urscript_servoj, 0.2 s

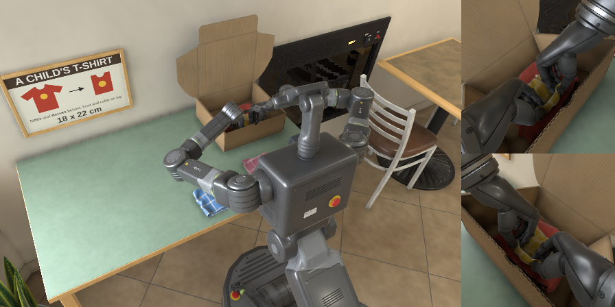R joints 93 53 -88 111 69 -51 49, 524 -130 47, -7 25 -97, 94 34 2, 1, tips 15 38 124, 21 55 126, 4 54 125, -12 54 121, -28 56 109. L joints 77 19 -69 99 50 -71 56, 524 -66 46, -9 -24 -97, -92 40 -2, 2, tips 15 -38 124, 21 -55 125, 4 -56 125, -13 -55 122, -28 -56 109. Torso joints 190. Base. Camera -529 641 1157, 60 -37 -71, -49 -87 4
servoj([1.6181, 0.9242, -1.5370, 1.9382, 1.2058, -0.8914, 0.8542]) # right
rq_move(251) # right
set_thumb([0.015, 0.038, 0.124]) # right
set_index([0.021, 0.055, 0.126]) # right
set_middle([0.004, 0.054, 0.125]) # right
set_ring([-0.012, 0.054, 0.121]) # right
set_little([-0.028, 0.056, 0.109]) # right
servoj([1.3485, 0.3337, -1.2037, 1.7349, 0.8765, -1.2452, 0.9748]) # left
rq_move(249) # left
set_thumb([0.015, -0.038, 0.124]) # left
set_index([0.021, -0.055, 0.125]) # left
set_middle([0.004, -0.056, 0.125]) # left
set_ring([-0.013, -0.055, 0.122]) # left
set_little([-0.028, -0.056, 0.109]) # left
set_torso([0.190])
set_base([0.000, 0.000, 0.0000])

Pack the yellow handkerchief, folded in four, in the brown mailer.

servoj([1.6230, 0.9245, -1.5336, 1.9387, 1.2111, -0.8965, 0.8525]) # right
rq_move(201) # right
set_thumb([0.015, 0.029, 0.124]) # right
set_index([0.021, 0.065, 0.125]) # right
set_middle([0.004, 0.064, 0.125]) # right
set_ring([-0.012, 0.064, 0.121]) # right
set_little([-0.028, 0.065, 0.109]) # right
servoj([1.3534, 0.3335, -1.1994, 1.7329, 0.8828, -1.2487, 0.9715]) # left
rq_move(204) # left
set_thumb([0.015, -0.030, 0.124]) # left
set_index([0.021, -0.064, 0.125]) # left
set_middle([0.004, -0.064, 0.125]) # left
set_ring([-0.013, -0.064, 0.122]) # left
set_little([-0.027, -0.065, 0.109]) # left
set_base([0.000, 0.000, 0.0001])
